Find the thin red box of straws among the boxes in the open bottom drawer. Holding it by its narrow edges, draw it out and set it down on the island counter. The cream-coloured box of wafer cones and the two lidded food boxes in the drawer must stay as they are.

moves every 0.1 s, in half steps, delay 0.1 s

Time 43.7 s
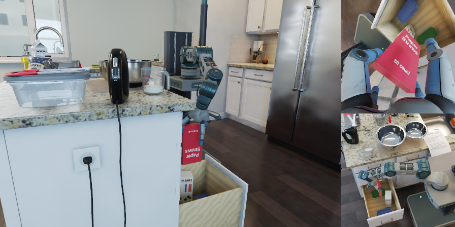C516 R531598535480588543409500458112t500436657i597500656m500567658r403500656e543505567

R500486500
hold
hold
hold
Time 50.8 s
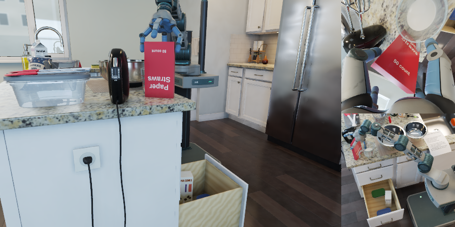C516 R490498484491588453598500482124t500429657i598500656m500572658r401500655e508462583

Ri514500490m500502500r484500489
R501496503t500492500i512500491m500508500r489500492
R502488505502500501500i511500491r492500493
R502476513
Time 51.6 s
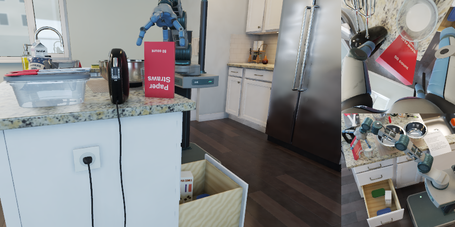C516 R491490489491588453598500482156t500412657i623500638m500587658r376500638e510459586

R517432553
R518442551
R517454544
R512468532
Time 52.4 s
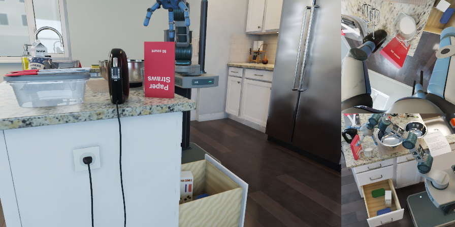C516 R496472504491588453598500482156t500412657i624500638m500587658r376500638e514447599

hold
hold
hold
hold
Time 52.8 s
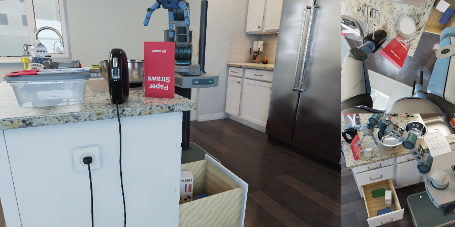C516 R496471505491588453598500482156t500412657i624500638m500587658r376500638e514447598

hold
hold
hold
hold
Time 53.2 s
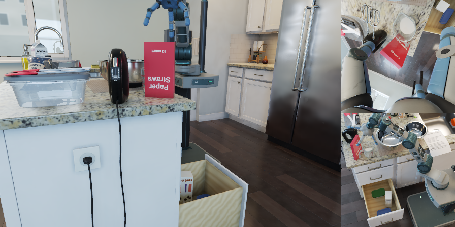C516 R496471505491588453598500482156t500412657i624500638m500587658r376500638e514447598

hold
hold
hold
hold
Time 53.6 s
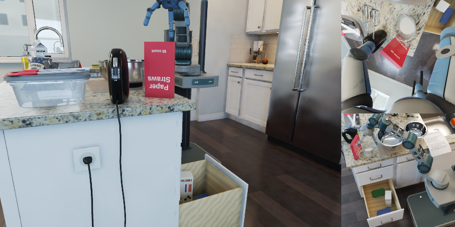C516 R496471505491588453598500482156t500412657i624500638m500587658r376500638e514447598

done
